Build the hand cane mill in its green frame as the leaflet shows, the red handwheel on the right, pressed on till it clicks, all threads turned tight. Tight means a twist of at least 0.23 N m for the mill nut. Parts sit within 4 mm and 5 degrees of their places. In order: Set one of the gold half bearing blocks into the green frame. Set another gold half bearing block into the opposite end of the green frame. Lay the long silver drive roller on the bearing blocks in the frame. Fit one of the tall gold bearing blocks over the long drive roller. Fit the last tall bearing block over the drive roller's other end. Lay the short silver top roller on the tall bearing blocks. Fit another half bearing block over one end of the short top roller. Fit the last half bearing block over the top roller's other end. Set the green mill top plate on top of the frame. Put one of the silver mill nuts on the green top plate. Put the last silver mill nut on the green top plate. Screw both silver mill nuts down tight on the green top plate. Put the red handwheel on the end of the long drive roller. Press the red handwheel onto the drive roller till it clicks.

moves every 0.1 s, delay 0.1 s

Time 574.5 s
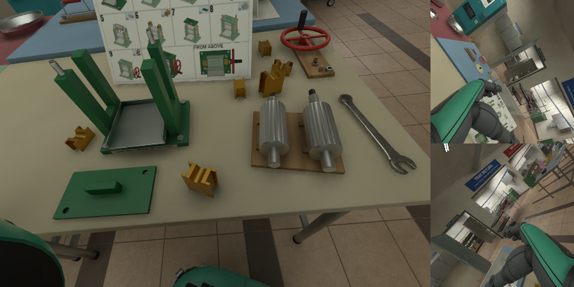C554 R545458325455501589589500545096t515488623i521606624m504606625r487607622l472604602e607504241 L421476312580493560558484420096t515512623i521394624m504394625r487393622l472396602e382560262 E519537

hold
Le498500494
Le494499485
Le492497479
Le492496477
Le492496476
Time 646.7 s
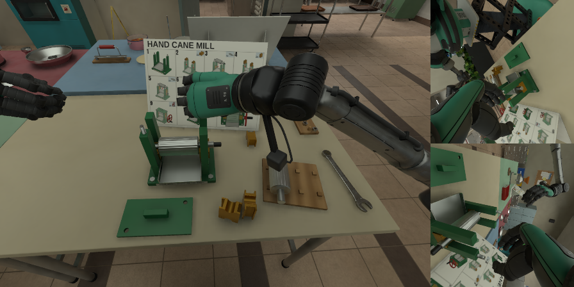C548 R495564335485556581402501481035t515522625i521572626m504572625r488573621l472575609e597567280 L419552329539558572438459567046t514483625i521423626m503423625r488422622l472420609e373543237 E497540

R512510478496481497500
R512512478496481497500
R512513479496481497500
R513515479496481498500
R513517479496481498500
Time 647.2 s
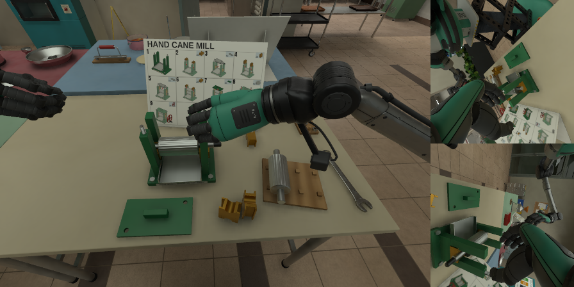C548 R500569324463562569413504450056t515511624i521582626m504582626r488582621l472585609e609562272 L419552329539558572438459567046t514483625i521423626m503423625r488422622l472420609e373543237 E497540

R512520479496480497500
R511522480495480496500
R511524480495480497500e504501493
R512525480496481497500
R512527479496481497500
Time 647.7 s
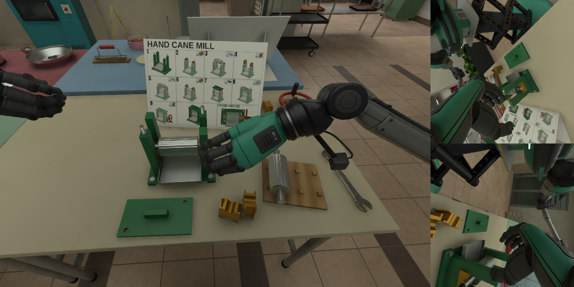C548 R505580313446568549435502424056t515511624i521582626m504582626r488582621l472585609e613562266 L419552329539558572438459567046t514483625i521423626m503423625r488422622l472420609e373543237 E497540

R512529479496481496500
R511530480496481497500
R510530481496482497500
R508526484496485497500
R507520487497488497500
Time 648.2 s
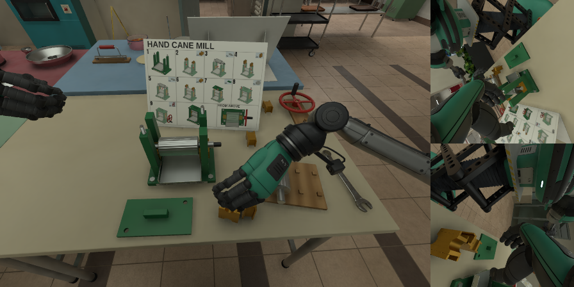C548 R511596301437574523464499407056t515511624i521582626m504582626r488582621l472585609e612566263 L419552329539558572438459567046t514483625i521423626m503423625r488422622l472420609e373543237 E497540

R504511493
R501505497
hold
R500500500500500500500
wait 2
R499509502t500505500i500496500m500495500r500495500l500495500
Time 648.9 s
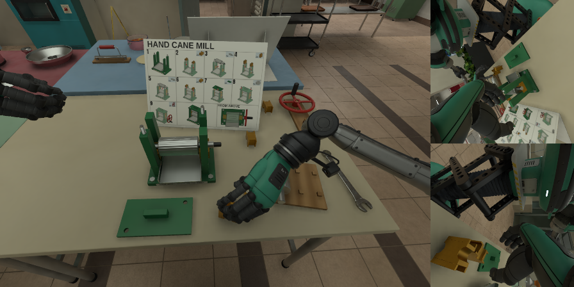C548 R512599299436575519470498405056t515511624i521582626m504582626r488582621l472585609e612567264 L419552329539558572438459567046t514483625i521423626m503423625r488422622l472420609e373543237 E497540

R497519504501500499500
R496526504i500495500r500496500
R495526503t500509499i500496499m500498499
R495525502t500501500i500499500
R495521502
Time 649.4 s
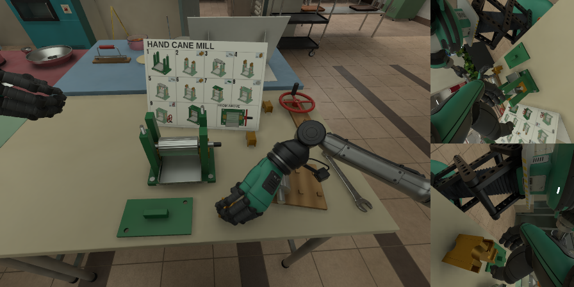C548 R510608300437575519470499405045t515517624i521577626m504577625r488578621l472580609e609570264 L419552329539558572438459567046t514483625i521423626m503423625r488422622l472420609e373543237 E497540

R497513500m500501500
R499505500
hold
hold
Rt500506500i500494500m500495501r500495500l500494500
Rt500511500i500488500m500490501r500489500l500488500
